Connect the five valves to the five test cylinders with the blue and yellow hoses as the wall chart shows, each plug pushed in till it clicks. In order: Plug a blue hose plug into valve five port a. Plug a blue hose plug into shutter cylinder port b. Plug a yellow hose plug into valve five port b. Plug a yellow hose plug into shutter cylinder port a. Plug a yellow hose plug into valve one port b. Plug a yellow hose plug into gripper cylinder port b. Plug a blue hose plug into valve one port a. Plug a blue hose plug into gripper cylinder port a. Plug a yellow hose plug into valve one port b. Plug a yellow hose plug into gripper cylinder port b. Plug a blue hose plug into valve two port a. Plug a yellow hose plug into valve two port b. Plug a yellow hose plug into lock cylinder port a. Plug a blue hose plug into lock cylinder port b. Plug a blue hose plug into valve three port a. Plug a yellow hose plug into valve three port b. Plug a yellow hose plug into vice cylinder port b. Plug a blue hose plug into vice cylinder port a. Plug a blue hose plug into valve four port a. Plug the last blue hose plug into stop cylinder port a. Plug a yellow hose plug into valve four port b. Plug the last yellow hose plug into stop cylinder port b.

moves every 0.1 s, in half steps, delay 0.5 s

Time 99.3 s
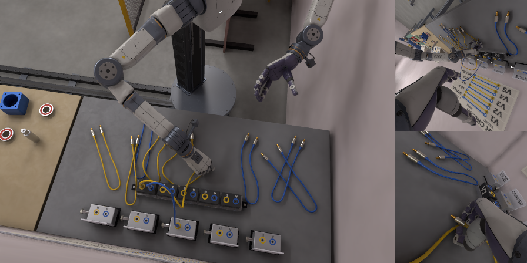C567 R498797334504600500582497443006t518531607i518561608m506543574r490540566l479539560e417717395 L559714370484498401584448487096t515512623i521394624m504394625r487393622l472396602e611671487

Rt502513493i503485492l501500497
Rt502515492i503485491m500500497r500500497
Rt502515492m500500497r500500497l501501497
Ri503486492m500500497r500500497
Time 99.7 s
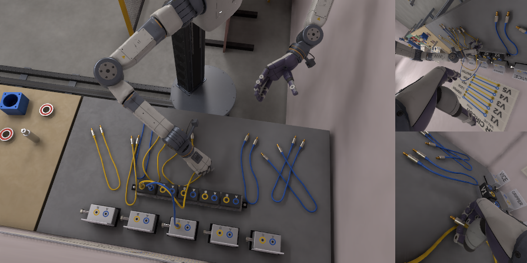C567 R498797334504600500582497443003t518533607i518559608m506543574r490540566l479539560e417718395 L559714370484498401584448487096t515512623i521394624m504394625r487393622l472396602e611671487

Rm500500497r500500497l500500498
R500498500m500500497r500500497l500500498
R500496500
R500492500t501515492i503485491m500500497r500501498l500501498
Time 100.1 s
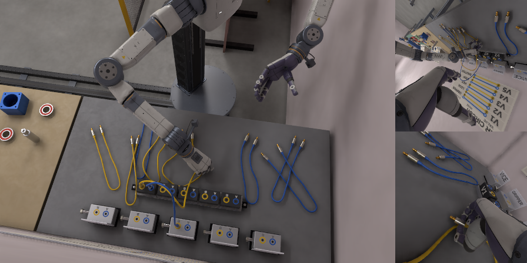C567 R498797334504600500582497443001t518534606i519556607m507544571r490540563l479539557e417717395 L559714370484498401584448487096t515512623i521394624m504394625r487393622l472396602e611671487

R500486500
R500478500
R500476500m500501498r499501499l500501499
R500482500
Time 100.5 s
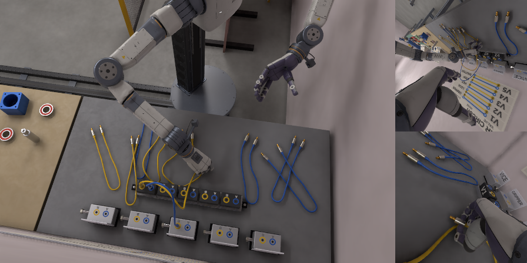C567 R498797334504600500582497443000t518535605i519556607m507544567r491540559l479540554e417718395 L559714370484498401584448487096t515512623i521394624m504394625r487393622l472396602e611671487

hold
Rr500501499l500500499
hold
hold
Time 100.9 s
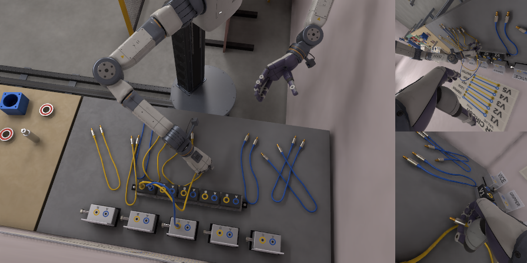C567 R498793334504600500582497443000t517535605i519556608m507544564r491541558l479541552e416719396 L559714370484498401584448487096t515512623i521394624m504394625r487393622l472396602e611671487

Re498516506
Re497540514
Re498562522
Re502574526
Re510582527
Re516584529
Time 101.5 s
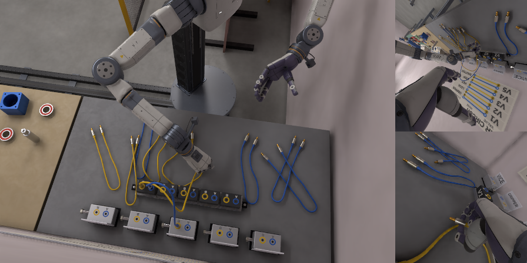C567 R498792334504600500582497443000t517535605i519556608m507545563r490542556l478542551e415720397 L559714370484498401584448487096t515512623i521394624m504394625r487393622l472396602e611671487

Re524584528
Re532586530
Re540582527
Re546580527
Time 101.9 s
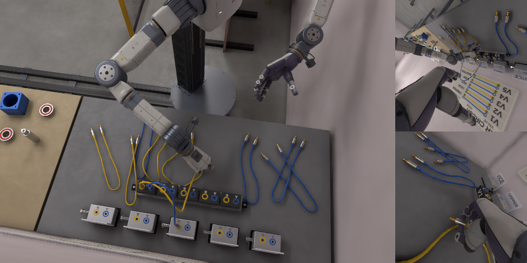C567 R498792334504600499582497443000t517535605i519556608m507545563r490542556l478542551e415731401 L559714370484498401584448487096t515512623i521394624m504394625r487393622l472396602e611671487

Re552576524
Re554566520
hold
hold
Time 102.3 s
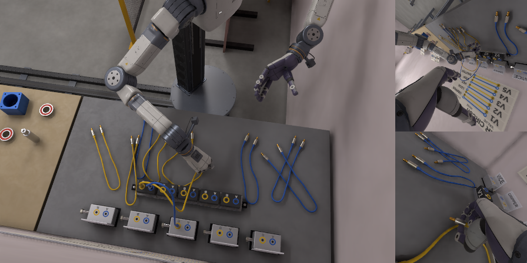C567 R498792334504600500582497443000t517535605i519556608m507545563r490542556l478542551e420748407 L559714370484498401584448487096t515512623i521394624m504394625r487393622l472396602e611671487

hold
R498480500t504514493r500501500
R498456496498502502500e499490486
R497432490496502504500
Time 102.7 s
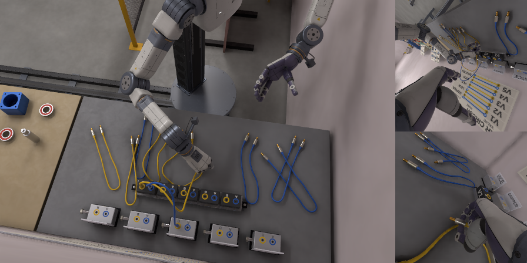C567 R498792334504600500582496443000t517535605i519556608m507545563r490542556l478542551e430764412 L559714370484498401584448487096t515512623i521394624m504394625r487393622l472396602e611671487

R497418484492500507500
R496400476485500511500
R496396470477500516500
R493394464471502520500
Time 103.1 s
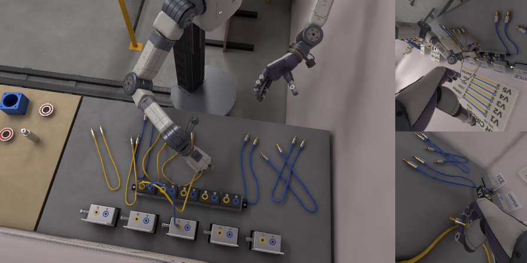C567 R498791334504600500582497443000t517535605i519556608m507545563r490543556l478542551e431765411 L559714370484498401584448487096t515512623i521394624m504394625r487393622l472396602e611671487

R493400462472502522500
R493402456470502524500
R491412453470500524500
R488420447468500524500
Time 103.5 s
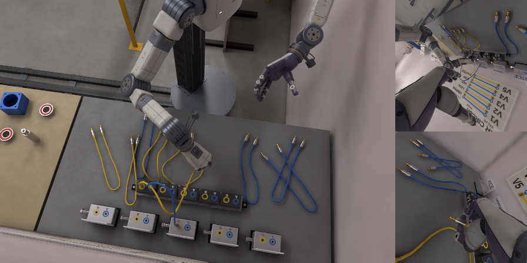C567 R497775331499600494582497443000t518535605i519556608m507545563r490543556l478542551e430759405 L559714370484498401584448487096t515512623i521394624m504394625r487393622l472396602e611671487

R488428443468502522500
R487436435468502522500
R485446427468502524500
R480462417468500524500
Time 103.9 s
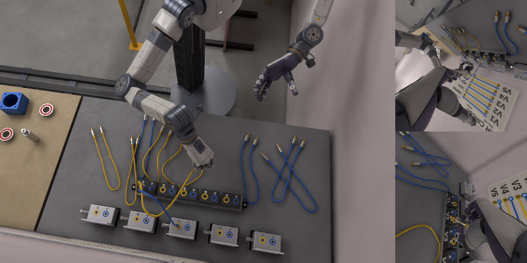C567 R495753322484595474582498442000t518535605i519556608m507545563r490543556l478542551e429745395 L559714370484498401584448487096t515512623i521394624m504394625r487393622l472396602e611671487

R480478411468500522500
R479500405468500522500
R479522401468500524500
R481550405468500524500
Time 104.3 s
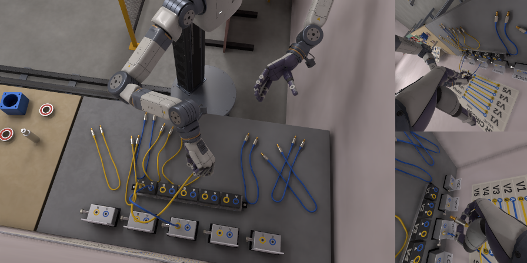C567 R492738310468583454581499442000t518535605i519556608m507545563r490543556l478542551e428731389 L559714370484498401584448487096t515512623i521394624m504394625r487393622l472396602e611671487

R484572413470500522500
R487592431473500518500
R490600449479500514500
R494602466
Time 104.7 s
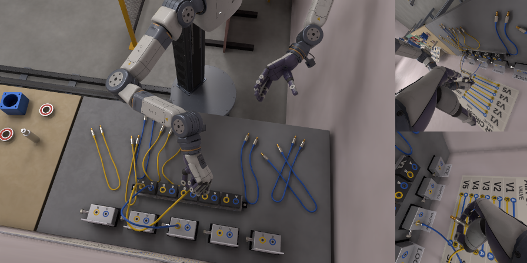C567 R488731294456567440581500441000t518535605i519556608m507545563r490543556l478542551e430724385 L559714370484498401584448487096t515512623i521394624m504394625r487393622l472396602e611671487

R496594478
R497578488
R500566494
R500548496
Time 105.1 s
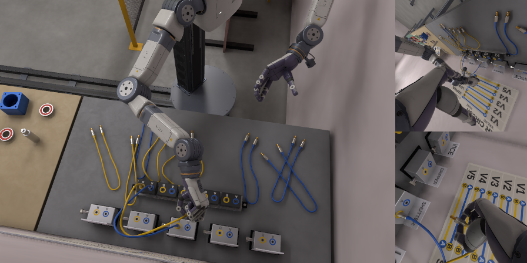C567 R483743273446543428580500440000t519535605i519556608m507545563r490543556l478542551e437734384 L559714370484498401584448487096t515512623i521394624m504394625r487393622l472396602e611671487

R500534498
R500518500t501514493
R500508502
hold
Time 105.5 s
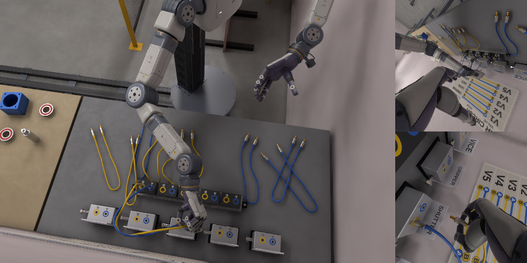C567 R481761268445538426580500440000t519535605i519556608m507545563r490543556l478542551e442743386 L559714370484498401584448487096t515512623i521394624m504394625r487393622l472396602e611671487

hold
R496504498502512500500
R492508497506522498500
R490512497508528493500
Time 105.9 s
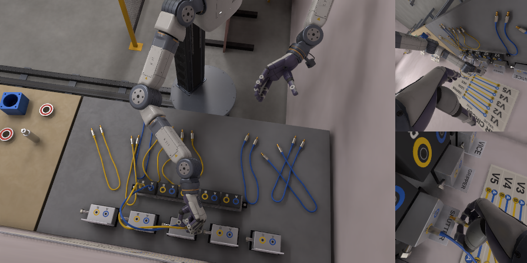C567 R481769267445538425580499441000t519535605i519556608m507545563r490543556l478542551e444747386 L559714370484498401584448487096t515512623i521394624m504394625r487393622l472396602e611671487

R492510497508528493500
R496510500
R498510500502508500500
R498512502
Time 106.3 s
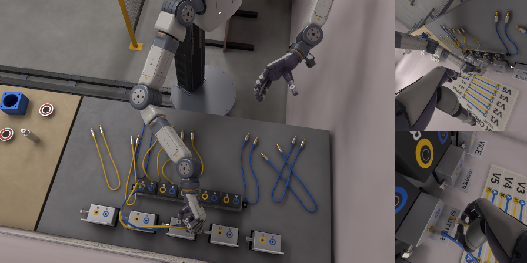C567 R481769267443538427579500438000t518535605i519556608m507545563r490543556l478542551e445747386 L559714370484498401584448487096t515512623i521394624m504394625r487393622l472396602e611671487

R500512500
R502512498
R502512500
R502512500
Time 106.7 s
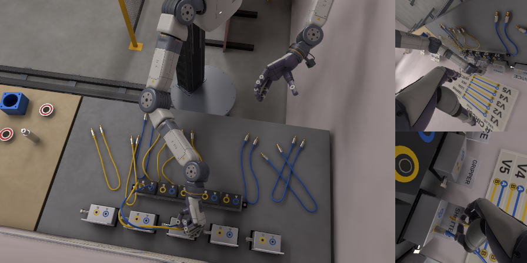C567 R479771267433543439567500426000t518535605i519556608m507545563r490543556l478542551e453750385 L559714370484498401584448487096t515512623i521394624m504394625r487393622l472396602e611671487

R500512500
R502510502
R502510502
R502510502
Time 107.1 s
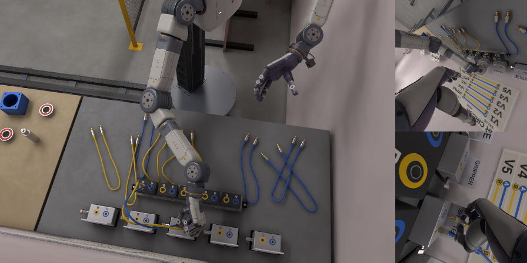C567 R479773268433543440566500425000t518535605i519556608m507545563r490543556l478542551e454751385 L559714370484498401584448487096t515512623i521394624m504394625r487393622l472396602e611671487

R500508502
R500506502
hold
hold
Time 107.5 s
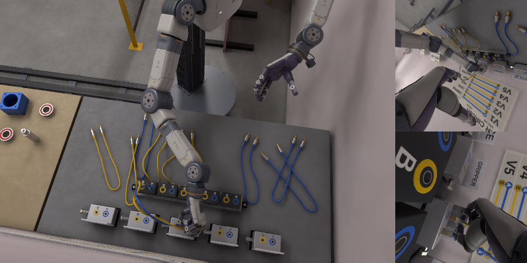C567 R479776268432543440566500425000t518535605i519556608m507545563r490543556l478542551e454751385 L559714370484498401584448487096t515512623i521394624m504394625r487393622l472396602e611671487

R504502502
R508504505502500498500t502518490i504481487
R508510505t502519489i504480486
R504514504t502520489
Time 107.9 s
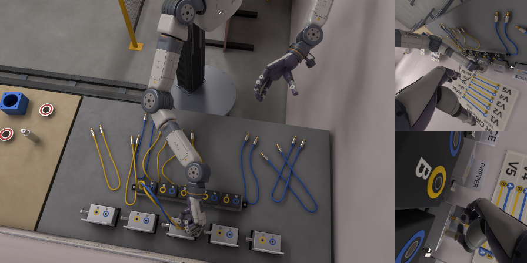C567 R479777268432543440566500425000t518535605i519556608m507545563r490543556l478542551e454752386 L559714370484498401584448487096t515512623i521394624m504394625r487393622l472396602e611671487

R502518502500500500500
R500520502
R500522502
R500526502
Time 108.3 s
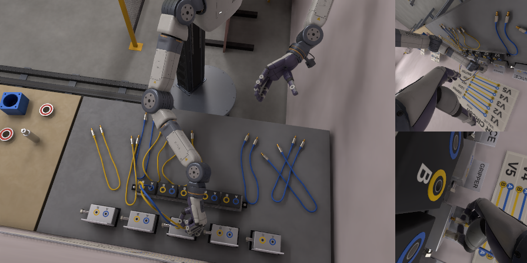C567 R480777269433544440566500425000t518535605i519556608m507545563r490543556l478542551e455752386 L559714370484498401584448487096t515512623i521394624m504394625r487393622l472396602e611671487

R500528502
R498532502
R498534502
R498532502t506518491i505479485
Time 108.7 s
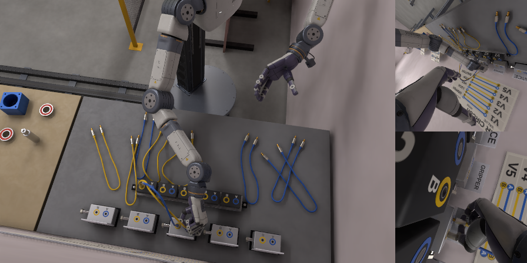C567 R481779269433544440566499425000t516536605i519556608m507545563r490543556l478542551e455753386 L559714371484498401584448487096t515512623i521394624m504394625r487393622l472396602e611671487

Rt506519490
hold
R502526504
hold
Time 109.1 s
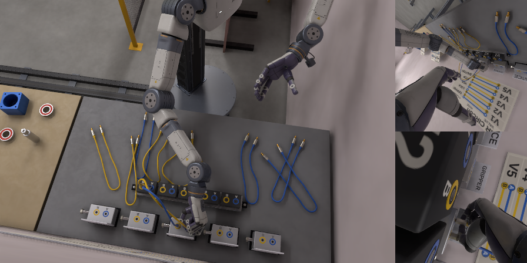C567 R480781269433544440566499425000t515536604i519556608m507545563r490543556l478542551e456754387 L559714371484498401584448487096t515512623i521394624m504394625r487393622l472396602e611671487

hold
Rt506519489i505479484
hold
R502518502t506518489i505480485
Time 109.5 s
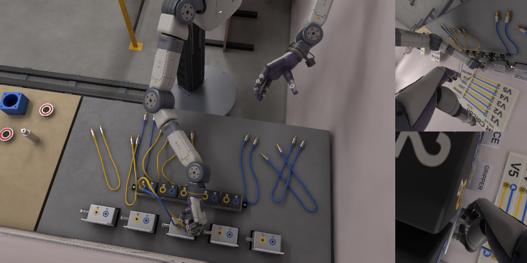C567 R480782269433544440566499425000t515537604i519555609m507546561r490543556l478542551e456754387 L559714371484498401584448487096t515512623i521394624m504394625r487393622l472396602e611671487

R502506500t505517490i504481486
R502502500t505515492i504484488m500500502l500500501
R502500500t504506496i502494493m500499505r500500503l501499503
Rt503496500i500507498m500498508r500496506l501498507
Rt502492501i499511499m499498512r500498505l500498505
Rt502492501i498510499m499499512r500499504
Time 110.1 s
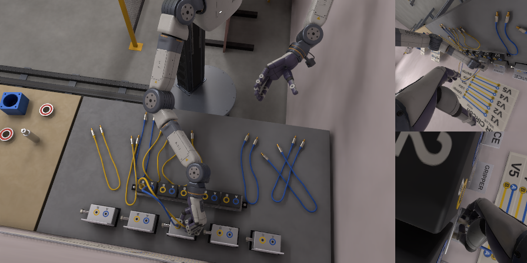C567 R480782269433544440566499425000t515538605i519554609m507546561r490543556l478542551e456754387 L559714371484498401584448487096t515512623i521394624m504394625r487393622l472396602e611671487

Rt501494501m499500509r500500503l500500502
Rt500498500i499501500
Rt500501499i500499500m500501506r500500502l501500502
R498498502t498490500i498511500m500502506r500500502
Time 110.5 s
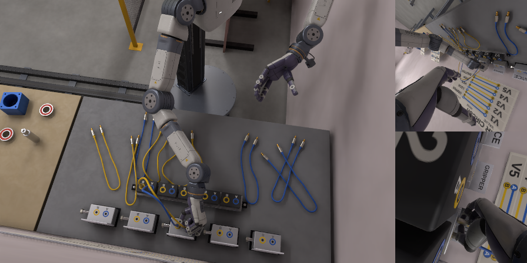C567 R480782269433544440567500425002t517534606i519559608m507544565r490541560l479540556e455754387 L559714371484498401584448487096t515512623i521394624m504394625r487393622l472396602e611671487

R509492513t497484509i497521513m500502506
R522482530t498478516i497528517m500502504
R532472550t500479515i500519513m500501500
R539462571t502484508m500500497
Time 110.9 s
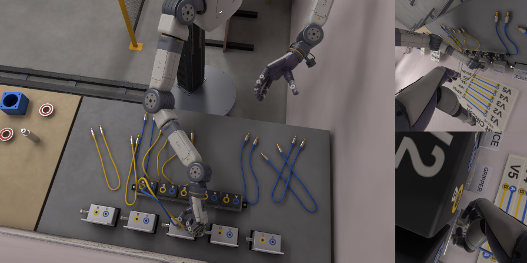C567 R481781270433544440567500426011t518528607i517566608m506542572r490540564l478539558e455754387 L559714371484498401584448487096t515512623i521394624m504394625r487393622l472396602e611671487

R538460587t500492502i501502501m500499496
R537462596t499497500
R531464598502498498500
R527468596507494491500t499500500
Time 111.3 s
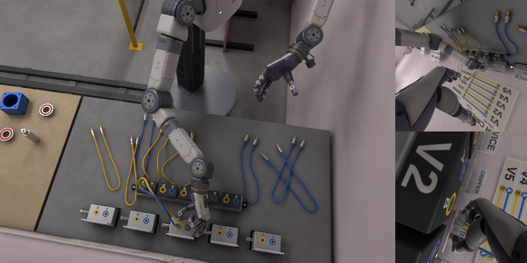C567 R484779274433544440567500425045t516508620i514592624m506544578r490540566l479539559e454755388 L559714370484498401584448487096t515512623i521394624m504394625r487393622l472396602e611671487

R522472587517488485500
R520478577522484478500
R515480567524482476500
R512484561524480474500
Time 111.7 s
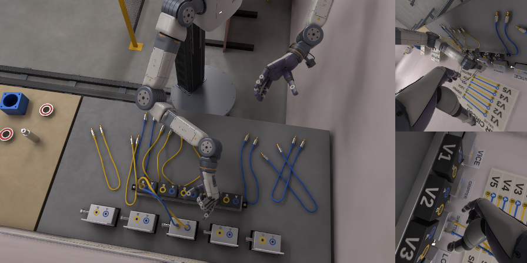C567 R492772292434544440567500426058t516497624i515597625m506544574r490540566l479539559e447757392 L559714370484498401584448487096t515512623i521394624m504394625r487393622l472396602e611671487

R512484557524480474500
R510484553524480474500
R508484550524482474500
R505482548524482474500t501508499i500491497
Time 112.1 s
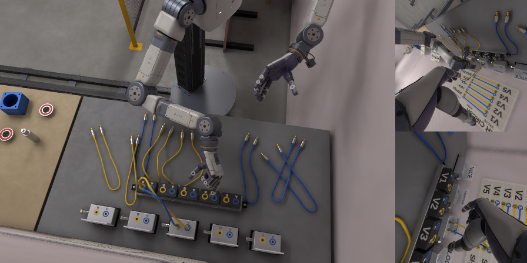C567 R497767309445558440574499432058t515497624i515597625m506544574r490540566l479539559e439756396 L559714370484498401584448487096t515512623i521394624m504394625r487393622l472396602e611671487

R501480546524480474500t501512493i500488493
R493476543522480474500t500513487i500487486
R487474541522480474500t500511484i501489485
R481476539524480476500t501511489i501490490
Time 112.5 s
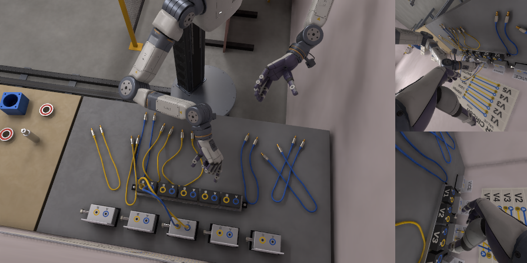C567 R500764321466576445582496443058t515497624i515597625m506544574r490540566l479539559e431754400 L559714370484498401584448487096t515512623i521394624m504394625r487393622l472396602e611671487

R477480538524480478500t501512494i501490496
R475488538527480484500t501510498i501494499
R475492540529480492500t501508499i501495500
R477498540532478498500t500504500
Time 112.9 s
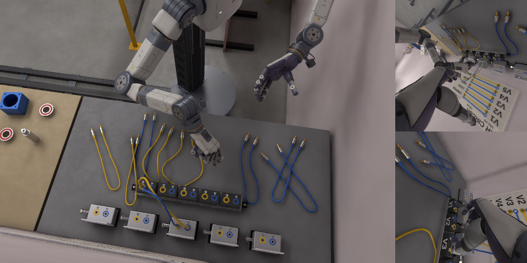C567 R500760331488588454588488454036t516511615i515581614m506544574r490540566l479539559e426755405 L559714370484498401584448487096t515512623i521394624m504394625r487393622l472396602e611671487

R477504538532478502500t499497500i500496499m500500499
R479514538534476502500t500499500i500497500m501500500
R479522538534476502500t500501500m500500501
R478534532532476502500t500501500i500499500m500500501
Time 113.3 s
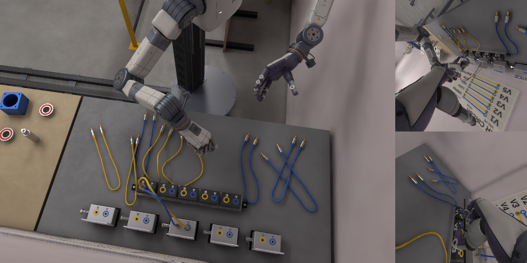C567 R496757339506595470592483464017t517525606i517570608m506544574r490540566l479539559e424757410 L559714370484498401584448487096t515512623i521394624m504394625r487393622l472396602e611671487

R480544526532478504500t501506498i501493498m500500498r500500498l500500499
R483552521532478504500t500501500i500499500m500500499r500500501l500500501
R487560517532478502500i500501500m500500501r500500501l500500501
R491568513530478500500t500499501i499503501m500500501
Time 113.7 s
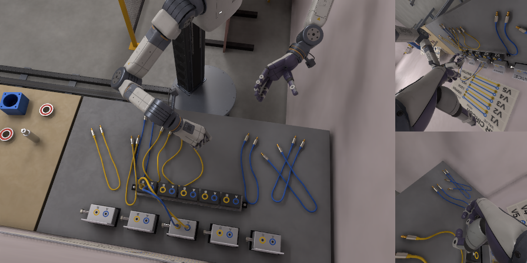C567 R492758347509599491596489475015t517525606i517566607m506544574r490540566l479539559e422754410 L559714370484498401584448487096t515512623i521394624m504394625r487393622l472396602e611671487

R493574513528480502500e507494487
R493572513520486503500
R495564514
R499552514502498500500
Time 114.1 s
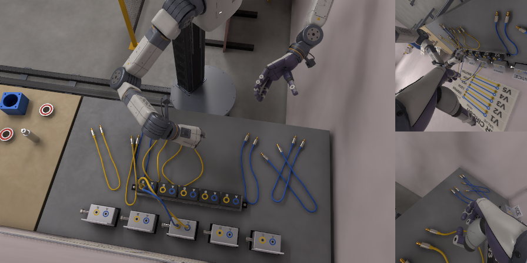C567 R488768355506598518600495491009t517529606i518563607m506543573r490540566l479539559e422753409 L559714370484498401584448487096t515512623i521394624m504394625r487393622l472396602e611671487

R501538512
R501524508
hold
hold
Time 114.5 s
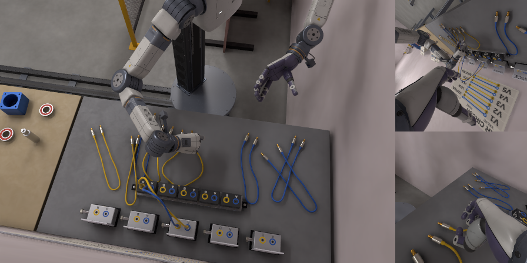C567 R486782358502594535600497503010t517529607i517565608m506543574r490540566l479539560e423753407 L559714370484498401584448487096t515512623i521394624m504394625r487393622l472396602e611671487

hold
R503512508498500500500t500502499i500498499
R503526518496500498500t501506498i501495498m500500498r500500498l500500498
R504536524494502498500t500503499i500498499m499500500r500500499l500500499
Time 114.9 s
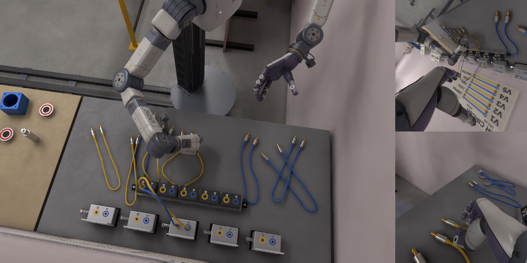C567 R486789360502594535600497503010t517529607i517565608m506543574r490540566l479539560e424756410 L559714370484498401584448487096t515512623i521394624m504394625r487393622l472396602e611671487

R501536520t501505498i501495498m500500498r500500498l501500498
R503530514t500499500i500499500m500500501r500500501l501500501
R503522508t500502499i500496499m500500499r500500499l500500499
R500512504t499497502i499502502m500500502r500500502l500500501
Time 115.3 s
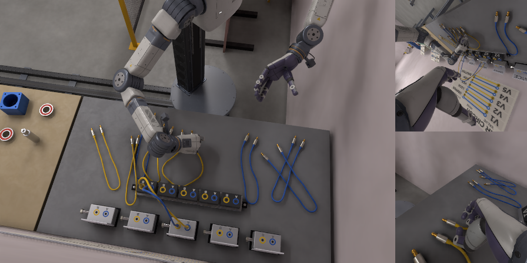C567 R487791361502594534600497503009t517530606i518564607m506543574r490540566l479539560e423756410 L559714370484498401584448487096t515512623i521394624m504394625r487393622l472396602e611671487

Ri499503502r500500501
R500504502t499496503
Ri500496501
Rt500498502
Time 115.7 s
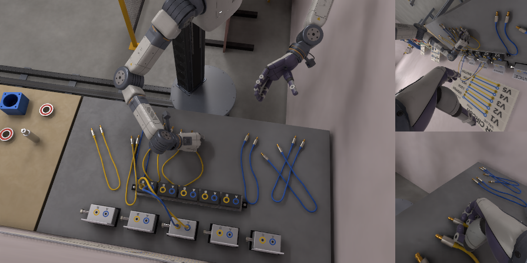C567 R487797365503595532600496502003t518533605i518560606m506543573r490540565l479539559e423760415 L559714370484498401584448487096t515512623i521394624m504394625r487393622l472396602e611671487

Rt500498502i500495500
Rt500501501i500498499
Rt501507498i501493496m500500498r500500498l500500498
R498506500t502512495i503488493m500500497r500500497
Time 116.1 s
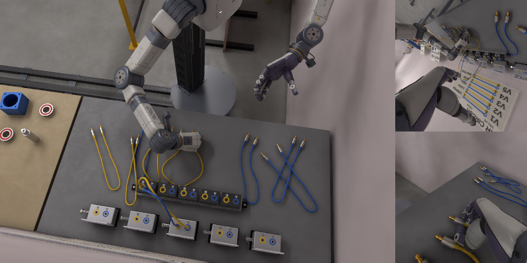C567 R487798365503595532600496502004t517533605i518562608m506543574r490540566l479539559e423760416 L559714371484498401584448487096t515512623i521394624m504394625r487393622l472396602e611671487

R498502500500500500500t502513494i503487492m500500497l501500497
R500496500t502514494i502486492m500500497r500500497
R500488502m500500497r500500497l501501498
R500480500t501510496i502490495m500500497r500500497l500500498
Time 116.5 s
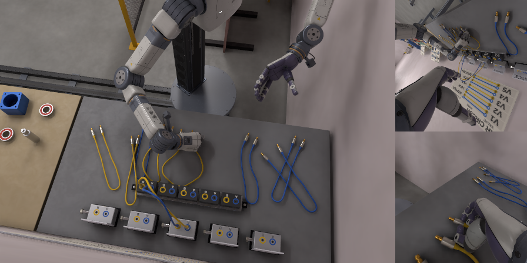C567 R487798365503595532600496502002t517533605i518559608m506543574r490540566l479539559e423760416 L559714371484498401584448487096t515512623i521394624m504394625r487393622l472396602e611671487

R500474500t501506498i501494498m500500497r500500497l500500498
R500482500m500500497l500500498
Rt501506497i501494497m500500497r500501497l500501498
R500500500m500500497l500501498
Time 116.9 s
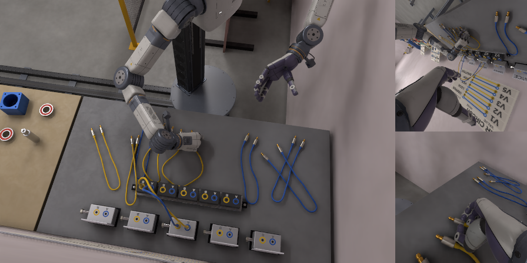C567 R487797365503595532600496502000t518535605i519557607m506543570r490540562l479539556e423760416 L559714370484498401584448487096t515512623i521394624m504394625r487393622l472396602e611671487

hold
R500496500t501508496i502492496m500501499r499501499l500501499
R500480500496500500500t501510495i502491495m500502499
R502460498490502503500r499501499l500501499
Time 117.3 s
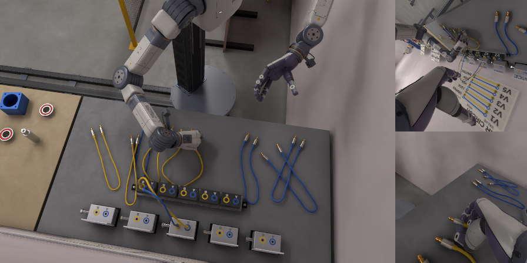C567 R487793365503595532600496502001t518534606i518558608m507543566r491540559l479540553e422759415 L559714370484498401584448487096t515512623i521394624m504394625r487393622l472396602e611671487

R504446496478508506500t501511495i501489494r500502499
R506442496469510508500
R508448493465510511500
R509452489465510511500t502512494
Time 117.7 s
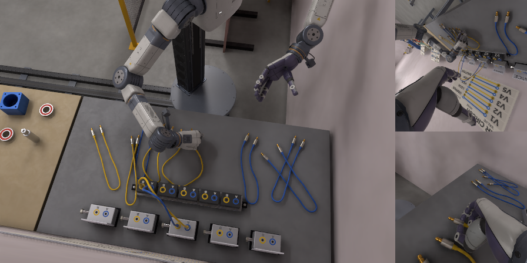C567 R487793365503595532600496502001t518534606i519558608m507544564r490541557l478541552e422759415 L559714370484498401584448487096t515512623i521394624m504394625r487393622l472396602e611671487

R511460485465512509500t502511495i502490495
R511464481465512509500
R513470479465510509500
R515474479463510511500
